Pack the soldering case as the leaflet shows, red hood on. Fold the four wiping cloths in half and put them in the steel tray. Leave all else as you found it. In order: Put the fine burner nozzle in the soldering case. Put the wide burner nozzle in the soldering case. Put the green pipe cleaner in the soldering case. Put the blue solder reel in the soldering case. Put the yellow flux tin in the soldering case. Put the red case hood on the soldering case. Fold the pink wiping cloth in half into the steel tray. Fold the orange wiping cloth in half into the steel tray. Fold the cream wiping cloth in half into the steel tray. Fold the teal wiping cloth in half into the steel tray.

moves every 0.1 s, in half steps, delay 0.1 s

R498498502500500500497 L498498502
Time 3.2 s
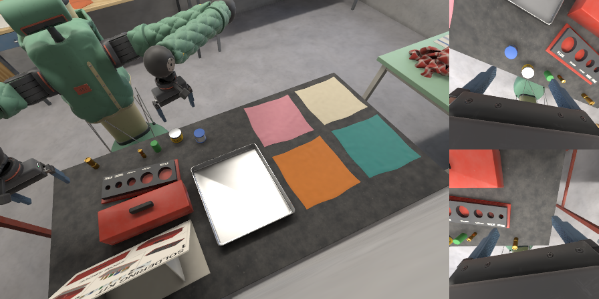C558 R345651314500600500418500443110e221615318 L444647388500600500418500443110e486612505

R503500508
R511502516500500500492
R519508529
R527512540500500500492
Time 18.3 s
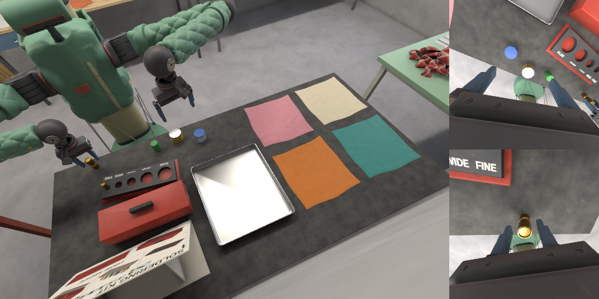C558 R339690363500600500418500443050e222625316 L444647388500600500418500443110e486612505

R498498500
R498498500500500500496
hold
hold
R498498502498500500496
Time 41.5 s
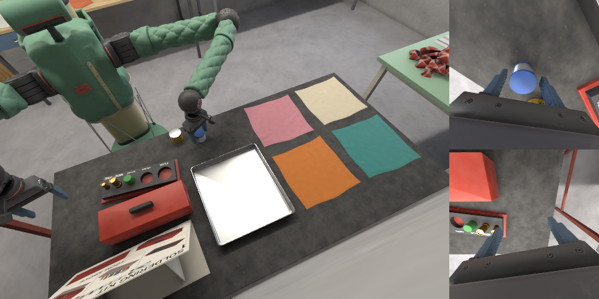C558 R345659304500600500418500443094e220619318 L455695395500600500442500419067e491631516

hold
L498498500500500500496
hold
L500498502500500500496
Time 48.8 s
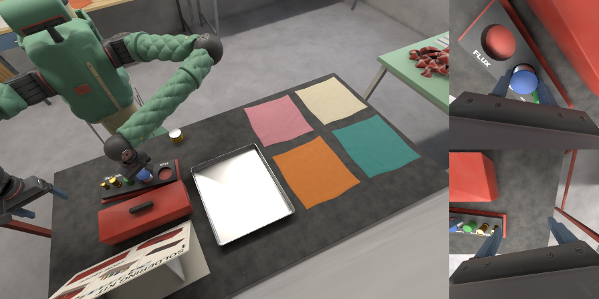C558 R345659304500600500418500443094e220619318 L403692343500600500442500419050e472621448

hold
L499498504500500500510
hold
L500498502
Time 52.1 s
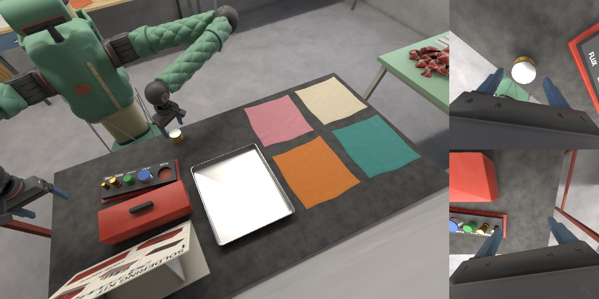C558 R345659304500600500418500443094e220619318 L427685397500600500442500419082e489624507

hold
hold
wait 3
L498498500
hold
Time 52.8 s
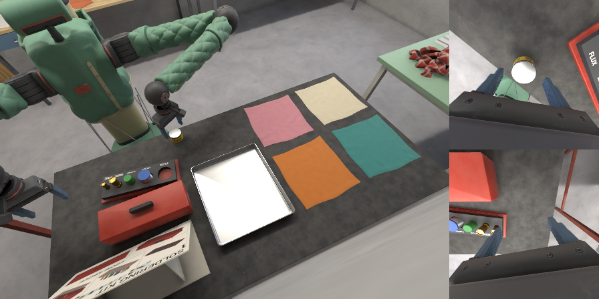C558 R345659304500600500418500443094e220619318 L427685397500600500442500419082e489624507

hold
hold
L498506502
L498514502
L498526502
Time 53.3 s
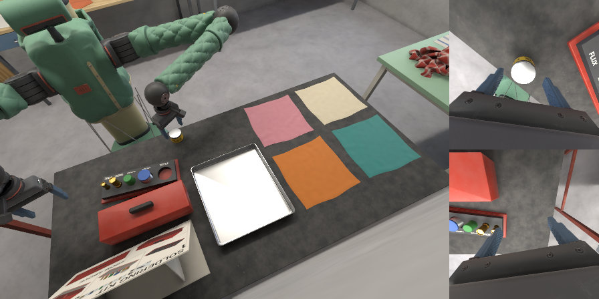C558 R345659304500600500418500443094e220619318 L427687397500600500442500419082e490625507

L500532502
L500532502e502514489
L498526502e500508486
L498518502
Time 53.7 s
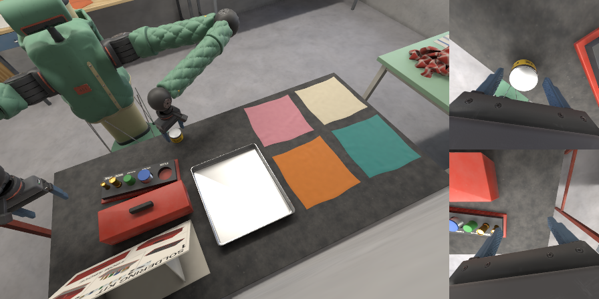C558 R345659304500600500418500443094e220619318 L427694397500600500442500419082e490627506

L498512502
L500506502
hold
hold
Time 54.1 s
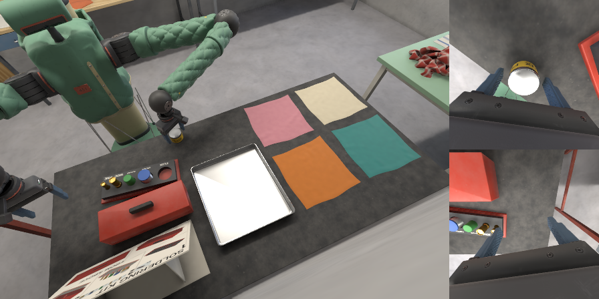C558 R345659304500600500418500443094e220619318 L427696397500600500442500419082e490628506

L498496500500500500496
hold
hold
hold
L500498502500500500496
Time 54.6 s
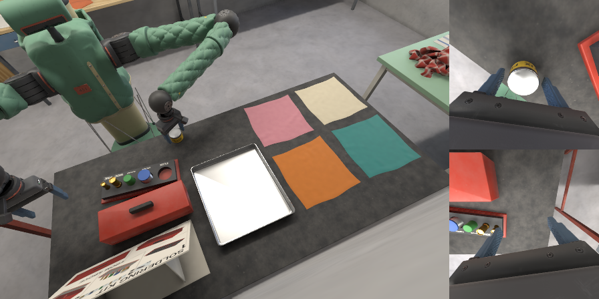C558 R345659304500600500418500443094e220619318 L427696397500600500442500419078e490628506

hold
L498498502500500500496
hold
L498496502500500500496
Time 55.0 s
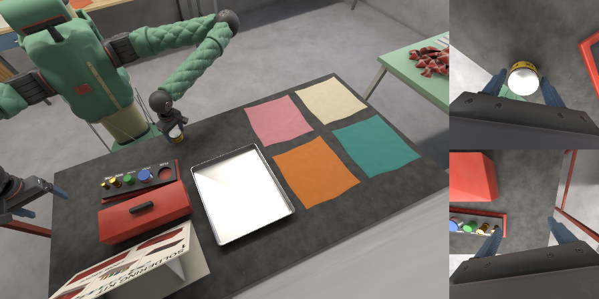C558 R345659304500600500418500443094e220619318 L427696397500600500442500419070e490628506

hold
L500498502500500500496
hold
L498498502500500500496
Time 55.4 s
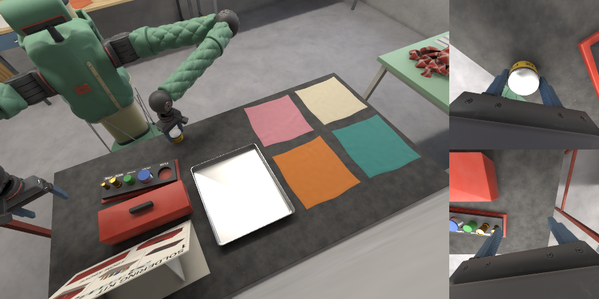C558 R345659304500600500418500443094e220619318 L427696397500600500442500419062e490628506

hold
L498496500500500500496
hold
hold
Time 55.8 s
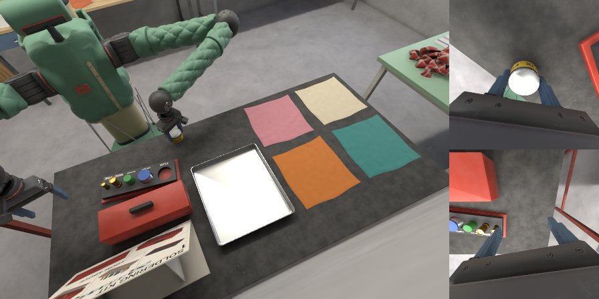C558 R345659304500600500418500443094e220619318 L427696397500600500442500419057e490628506

hold
L500486502500500500496
L500476502
L498462502
L498450500
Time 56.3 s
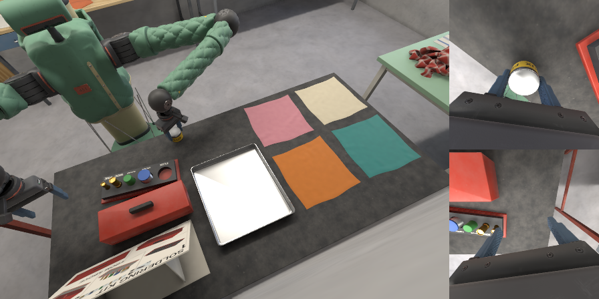C558 R345659304500600500418500443094e220619318 L427692397500600500442500419057e490627506

L498440488
L497440472e492472467
L494456452e490472445
L491476435
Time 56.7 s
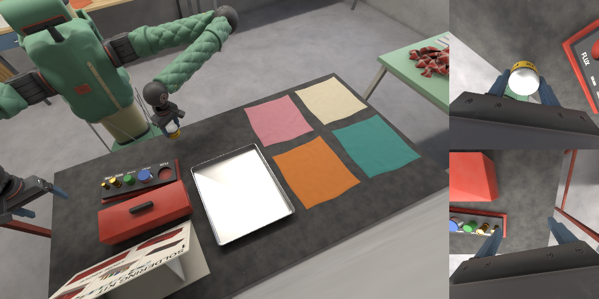C558 R345659304500600500418500443094e220619318 L427682393500600500442500419057e489623504

L491490426
L491496426
L491496428
L491498428e482496422
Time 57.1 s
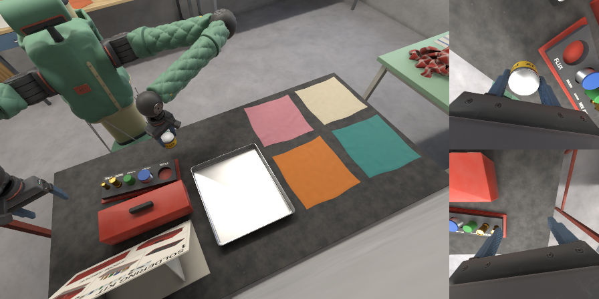C558 R345659304500600500418500443094e220619318 L425681378500600501442500419057e487620490

L491498428e481496424
L491496426e478496423
L491496426
L492496430
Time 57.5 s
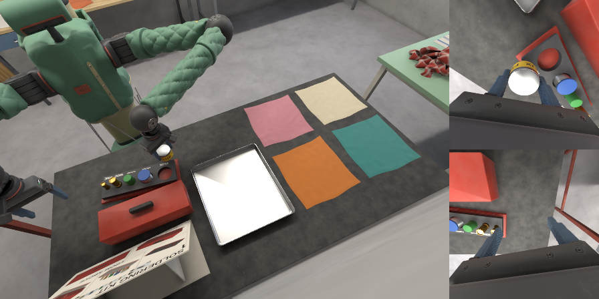C558 R345659304500600500418500443094e220619318 L423681361500600501442501419057e482618472

L493496436
L494500444
L495510462
L498520480
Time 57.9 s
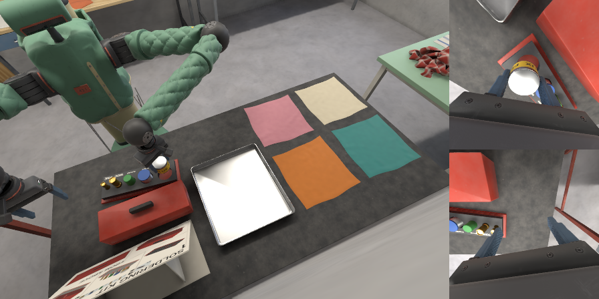C558 R345659304500600500418500443094e220619318 L422681350500600501442501419057e479618464

L501522494
L500518502
L499508504
hold
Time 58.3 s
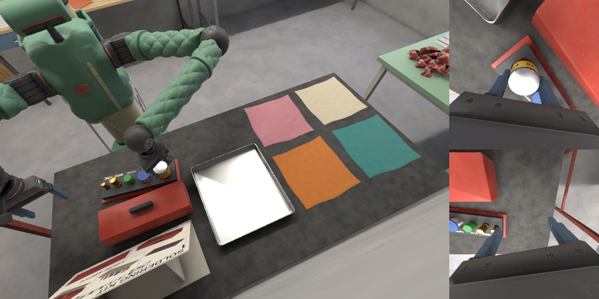C558 R345659304500600500418500443094e220619318 L422686348500600500442500419057e478620461

hold
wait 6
L503496504
hold
L501496504
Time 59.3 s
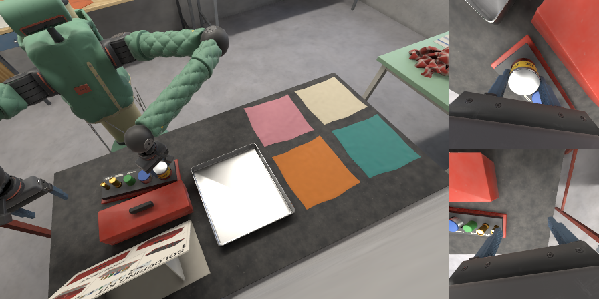C558 R345659304500600500418500443094e220619318 L422686348500600500442500419057e478621461

hold
hold
L500500502
L500506502
L500510502e498508490
